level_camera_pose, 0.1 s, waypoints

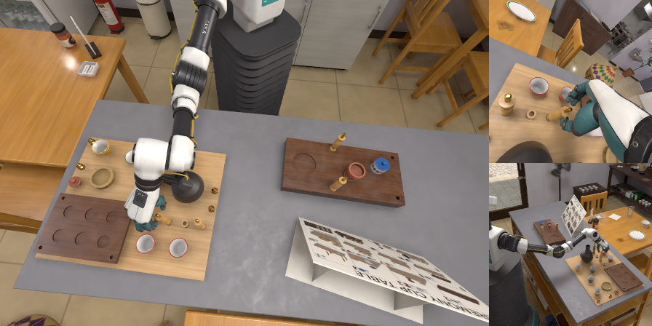R -236 666 125, 0 100 0, -44 0 -90, 36, tips 15 22 124, 24 72 125, 7 72 125, -10 40 66, -21 39 59. Base. Camera 791, 2 91 40, 100 -3 0
R441667281500600500456500410036t500500500i500500500m500500500r500500500l500500500 B500500500

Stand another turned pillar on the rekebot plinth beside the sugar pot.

R441673281500600500456500410035r500501499l500500499 B500499500
